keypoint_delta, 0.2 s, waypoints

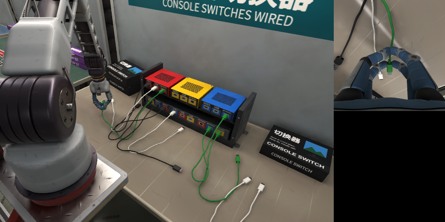R -315 620 881, 0 100 0, -97 0 -23, 0, tips 18 -2 146, 18 7 147, -18 12 146, -18 -12 146. Base. Camera 1481, 1 59 80, 100 -2 0

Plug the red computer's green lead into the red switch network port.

R467500465501500501501500501t500538467i500448447m500449454r500552454 B500500500
